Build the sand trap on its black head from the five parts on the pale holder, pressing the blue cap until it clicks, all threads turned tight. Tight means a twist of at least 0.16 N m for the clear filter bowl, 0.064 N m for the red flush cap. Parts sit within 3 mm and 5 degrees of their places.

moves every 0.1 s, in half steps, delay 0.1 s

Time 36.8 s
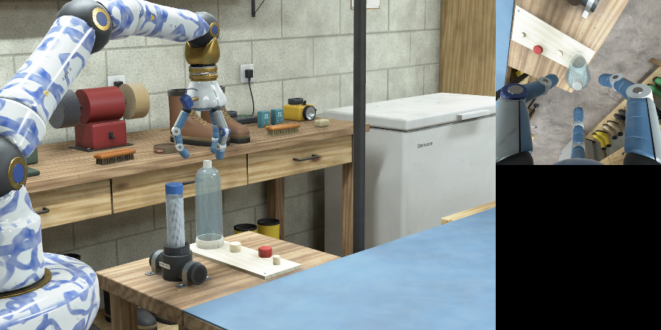C511 R477575670500600500435500576071t500457646i538522647m463522647e432507603

hold
R500508500
R503518499t500502500i498499500m502499500
R503536499t500506499i492495498m508495498
R503550499t500502500i498499500m502499500
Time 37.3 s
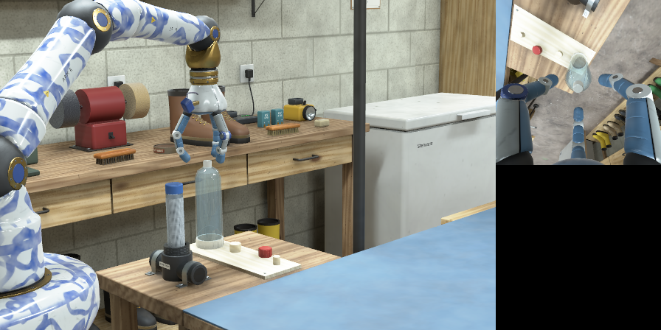C511 R478579670500600500435500576066t500459646i535520646m465520646e432508603

R500556500t500507499i491495498m509494498
R500560500t500499501i502501501m497501501
R500558500
R500554500i505503501m495503501
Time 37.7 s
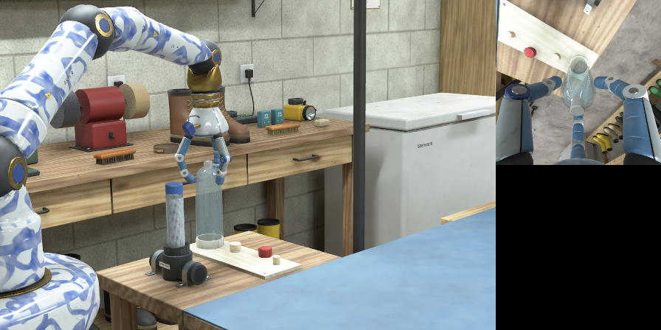C511 R478592670500600499435500576061t500461647i533519646m467519646e433511605

R500538500t500498500
R500524500t500503500i497498500m503499500
R500512500t500505500i496497500m505498500
Rt500505500i496497500
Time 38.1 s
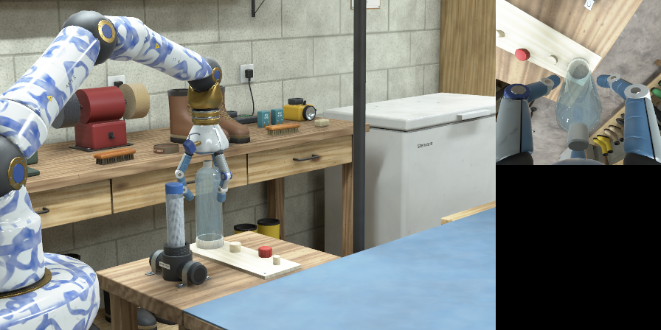C511 R478598670500600500435500576060t500462647i533519647m467519647e433512606

R500500500t500505500i495497500m504497500
Rt500502500i495498500m504497500
Rt500506498i492496498m507496498
Rt500519493i477486490m522487490
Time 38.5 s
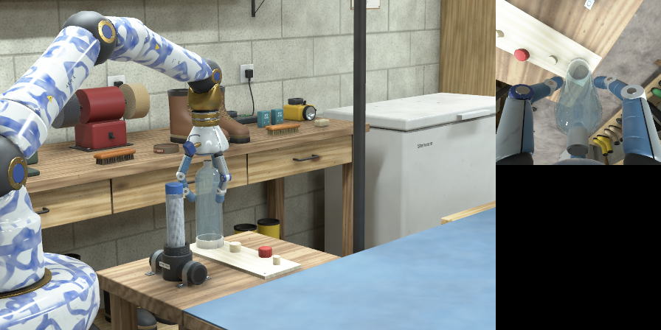C511 R478598670500600500435500576053t500465647i530518647m471517647e433512606

R501500498t500531486i464479478m535480479
Rt500533485i461476475m537479476
Rt500532485
Ri463476476
R500496500
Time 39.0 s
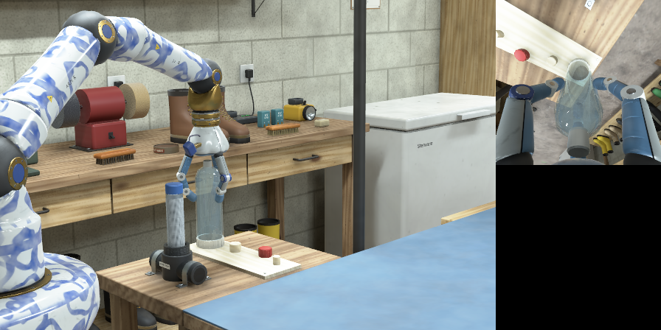C511 R478598670500600500435500576049t500467646i528518646m473515645e433512606

R500486500500498500500
R498472499500492500500
R498446496500482500500
R498424489500470500500e492470480
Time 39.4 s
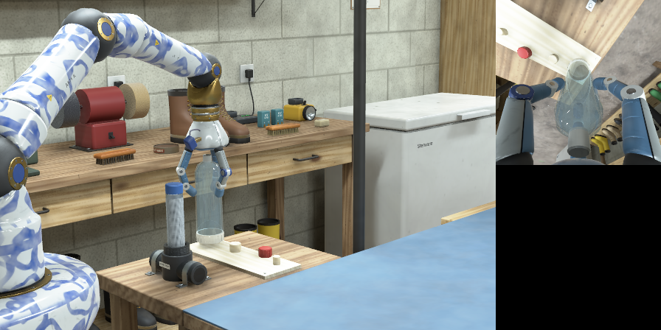C511 R478592669500600500430500572049t500468646i529518646m473515645e433510604

R493408474500460500500
R485404457500454500500
R480410439498452499500i463475475
R477418427498454499500
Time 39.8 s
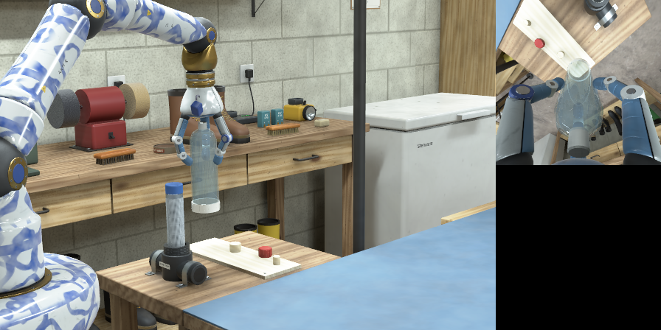C511 R475573661501600501411500545049t500468646i529518646m473515645e429497594

R474426420497456501500
R473428417497456501500
R474428416497454501500
R474430416499456502500
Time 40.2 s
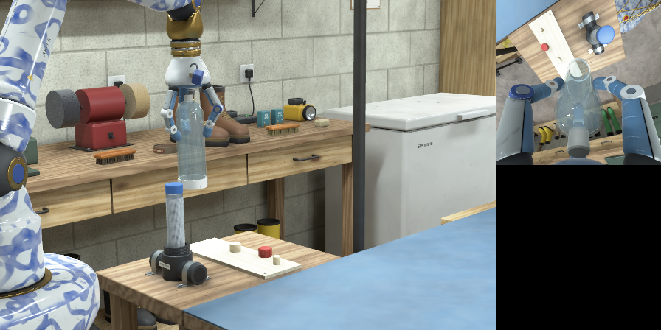C511 R470557644501600501401501513049t500467646i529517646m473515645e423483576

R474440420499456502500
R477454427497456501500
R482484440497456501500
R487516458497458501500
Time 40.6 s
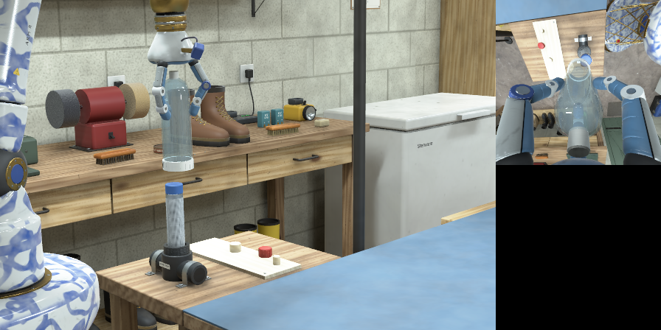C511 R465548628500600502402501480049t500467646i529517646m473515645e418476561

R494546477497468501500i463474475m536480477
R498566492497482501500
R498574499500492500500
R499572502
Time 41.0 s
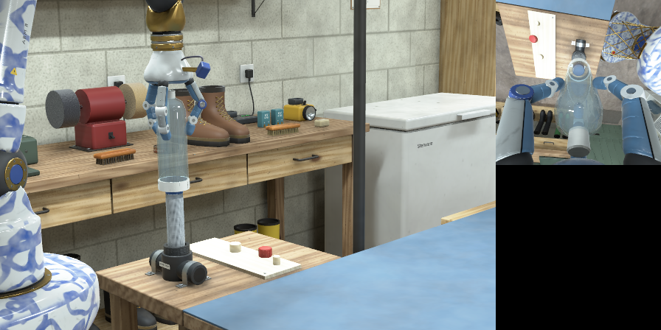C511 R464559625500600500406500465049t500467646i529517646m474516645e418476560

R500552500
R501534498
R501516498
hold
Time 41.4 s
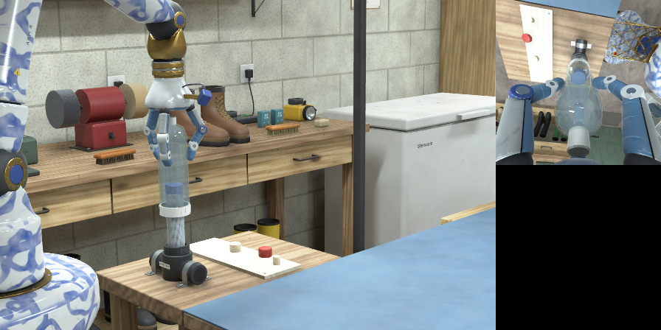C511 R464569625500600501407500465049t500467646i529517646m474516645e420477563

hold
R500498500
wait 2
R500508500
R500520500498500499500
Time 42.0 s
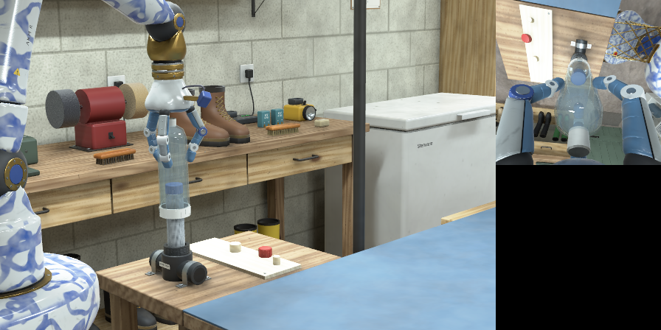C511 R464570625500600501406500465049t500467646i529517646m474516645e420477563

R499536502e500506522
R499550502
R499552502m535480478
R500544500500496500500
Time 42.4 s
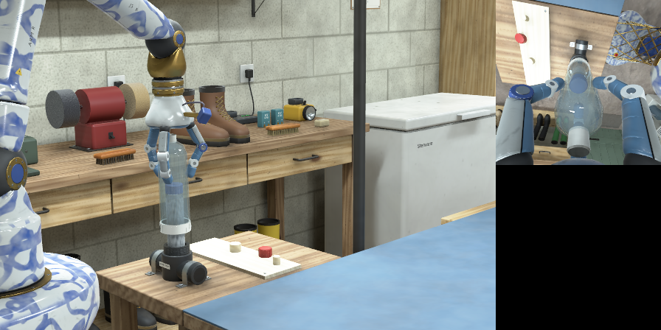C511 R464580625500600500406500465049t500467646i529517646m474516645e421479568

R500532500498478499500
R500518500498458499500
R498512499500450500500
R498510499500454500500
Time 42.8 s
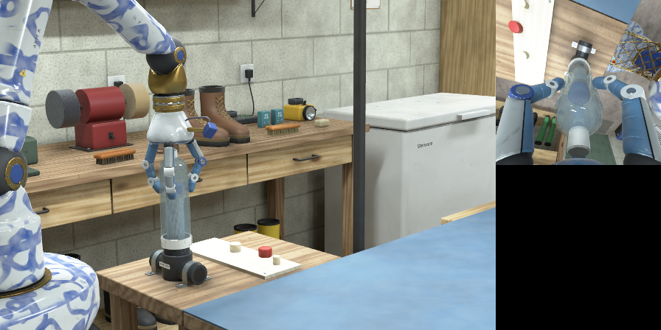C511 R464585625501600499419500442049t500467646i529517646m474516645e423480570

R498506499500472500500
hold
hold
R499502502500548500500i464473475m536481479
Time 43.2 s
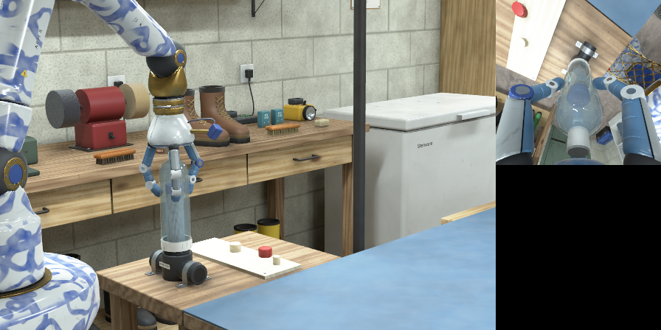C511 R464586625501600500426500432049t500467646i529517646m473515645e423480569

R499502502502598501500
R500502500502618501500
R501502498502622501500i462476475m533479479e484504513
R499502497500622500500
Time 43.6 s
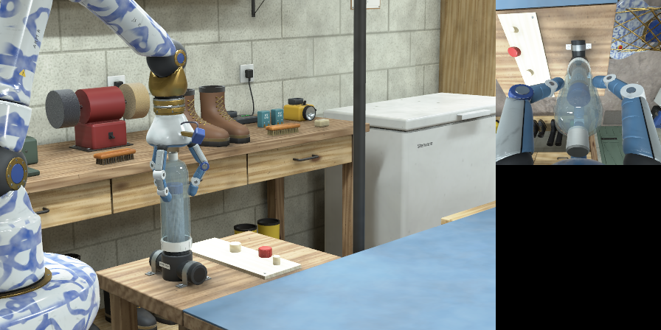C511 R464586626500600500400500494049t500467646i531515646m475516645e422480570

R499502497500622500500
R499502497502622501500
R498502496502622501500
R497502498502622501500
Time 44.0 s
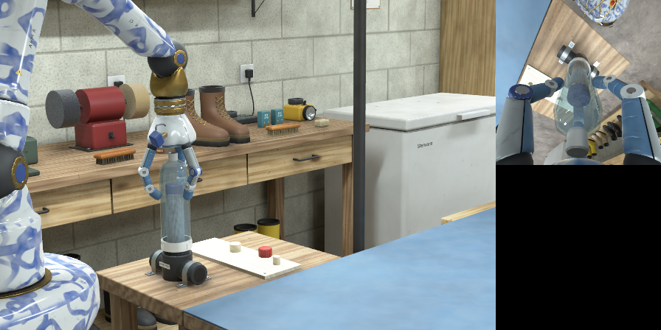C511 R465586625500600500433500574049t500467646i530516646m474515645e419481573

R495502497502622501500e477504516
R495502497502620501500
R494502498500622500500
R494502498502622501500
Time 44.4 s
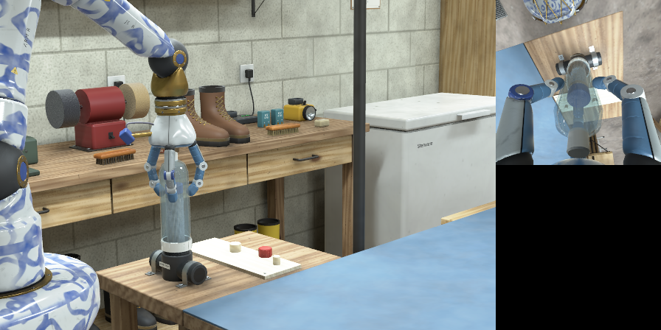C511 R465586625500600499528501596049t500467646i529516646m473515646e414482577

R494502498503622499500
R493502500503624499500e472508520
R493502500502620501500
R493502500502620501500
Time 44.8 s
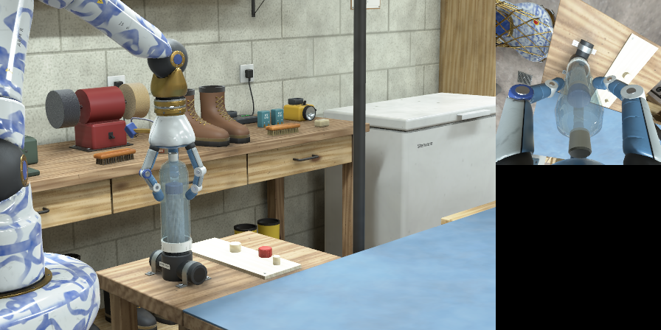C511 R465586625500600500587500548049t500467645i529517646m473516646e411483579

R493502503501622498500
R493502503501622498500e465518527
R493502503503620499500
R495502504503622499500
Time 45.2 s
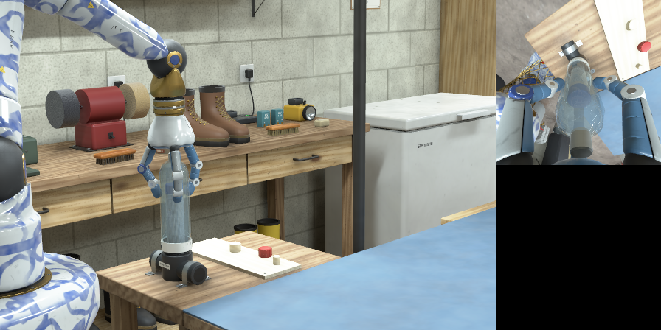C511 R464586625500600499593499463049t500468645i530517646m474516646e405486584

R495502504502624501500e464530536
R496502502500622500500
R498502503501622498500m532478479
R498502503501622498500
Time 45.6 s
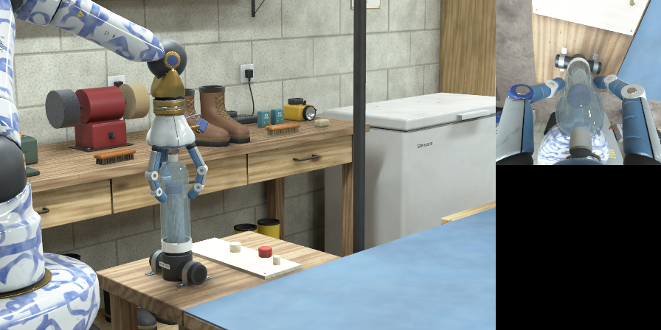C511 R464587625500600499518499402049t500468645i530516646m475516645e396493593

R498500503501624498500
R499500502501622498500e467546538
R499502502501614498500t500524490i470480483m525483486
R497500501500570500500t500509498i489493497m509494497
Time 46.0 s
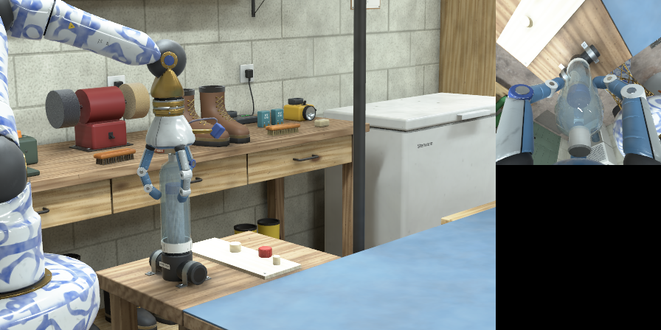C511 R464587625501600500435500424049t500467646i530516646m475516645e390502600

R498498499500524500500t500500499i500501500m500501500
R500498500500504500500t500500499i500501500m499501500
Rt500500499i501502500m499501500
Rt500499500i501501500m498501500
Rt500496500i503503500m494503500
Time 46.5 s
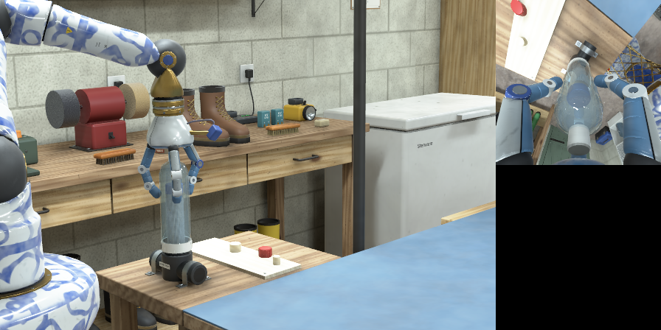C511 R464586625500600500427500432054t500464645i533517646m473517645e389503601

Rt500494501i503503500m492504501
hold
R500500500500492500500t500498501m496501501
R501500498500452500500i500501500
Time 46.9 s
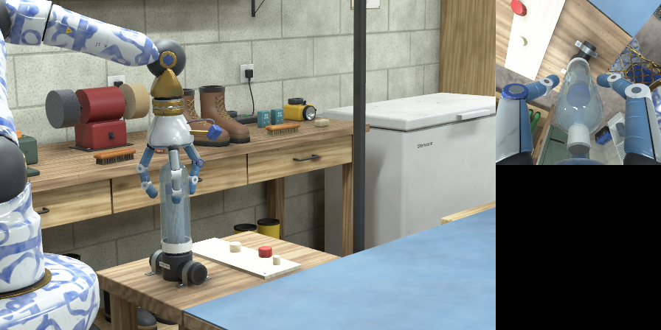C511 R464586625500600500429500430066t500458646i536520646m465521646e389503601

R501500498500410500500
R501498498499388502500e523462469
R500498500497384501500
R500500500498384499500
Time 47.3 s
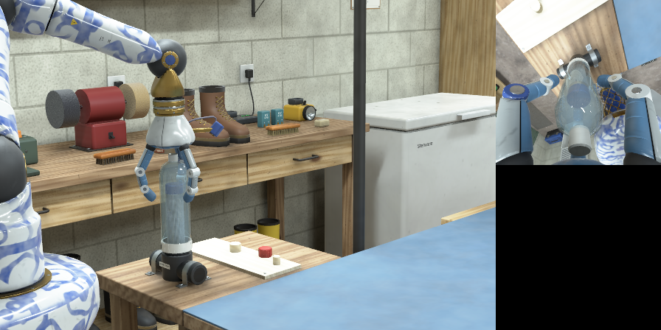C511 R464586625500600499496499400066t500459647i536521646m465520647e394495595

R500498500500382500500
R500498500500384500500
R500498500500384500500m501500500e529474471
R500498500499386502500t500505499i494497499m506497499
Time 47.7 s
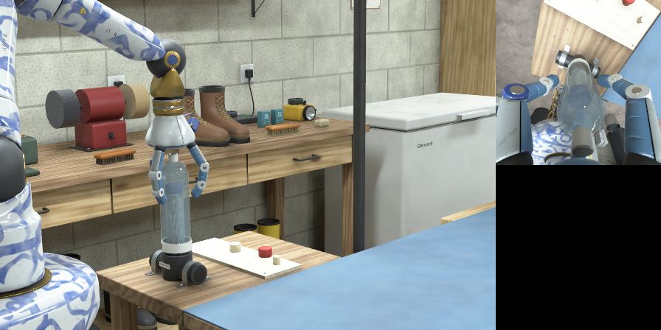C511 R464586625501600500567499425066t500459647i535521646m465520647e400489589

R500500500497386501500t500502500i499499500m501500500
R500500500498384499500t500506499i493496499m507496499
R500498500500384500500t500499500i502501500m498501500
R501498498499386502500e524488478
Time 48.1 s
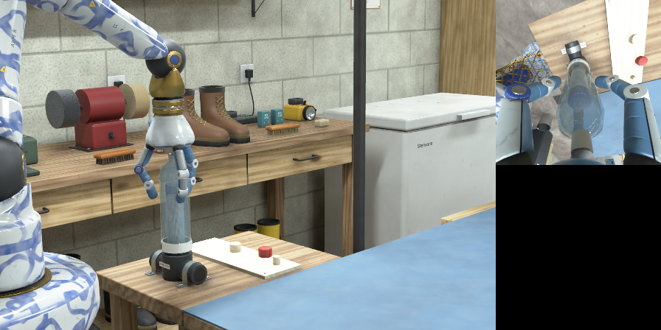C511 R464586625501600499600499503057t500463646i531518646m468518646e406485583

R501500498499386502500i503502501
R500500500500384500500
R500498500498384499500
R500498500498386499500
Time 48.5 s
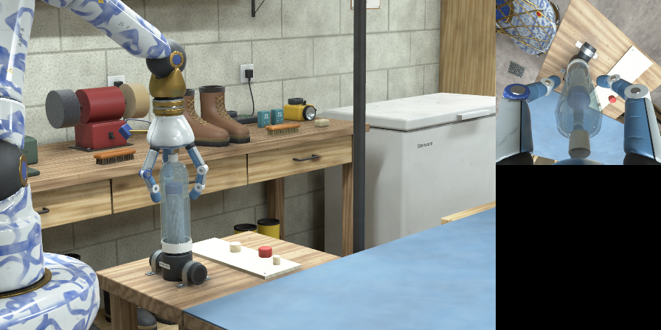C511 R464586625501600500554500584063t500461646i534520647m466520646e413482577

R500500500497386501500e515496488
R500500500497384501500
R500498500499382502500
R502498501500386500500
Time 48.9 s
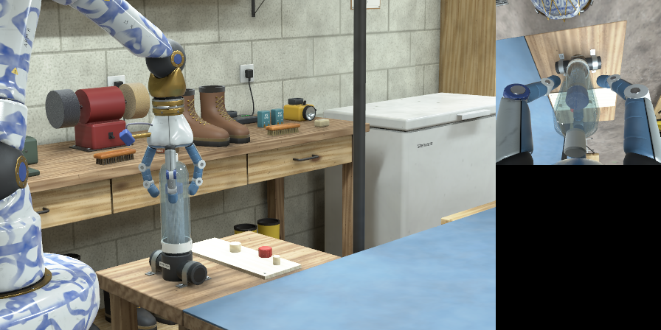C511 R464586625500600499470501595063t500461646i534520647m466520646e417481574

R500500500498386499500
R500500500498384499500
R501500498497384501500e509498494
R501498498497384501500
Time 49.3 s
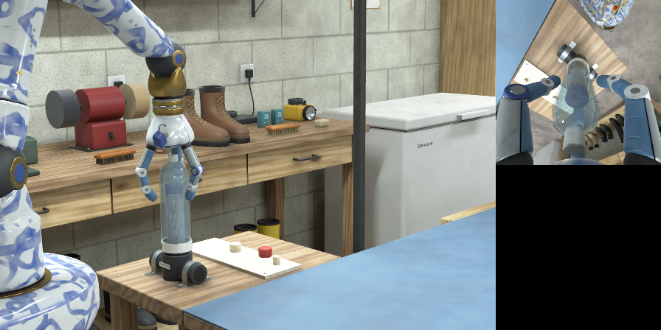C511 R464586625501600499408501540063t500461646i534520647m466520646e420480572

R499500502500384500500
R500500500500384500500
R501500498498392499500t500502501i497498500m502499501
R500500500500432500500t500504501i496497500m504498501
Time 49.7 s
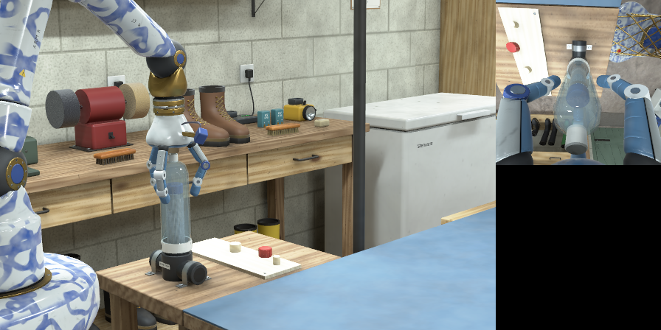C511 R464586625501600499410500457063t500461646i534520647m466520646e423480570

Rt500504500i496497500m504498500
R500500500500498500500t500506500i495497500m505497500
R500500500500508500500t500503500i499499500m502499500
R500500500500548500500t500513496i484491494m516491494
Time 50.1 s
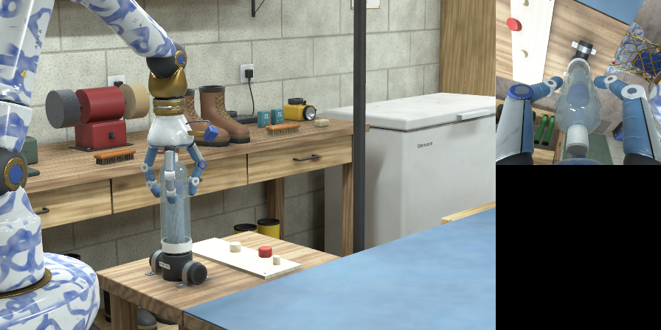C511 R464586625500600500414500448054t500465647i531518647m470517647e423480570

R500502500500592500500t500525490i469482484m529483485e485502512
R498502499502614501500t500533484i460477475m537478476
R498500499502616501500i462478476m536479477
R498500499502618501500i463478477m535480478
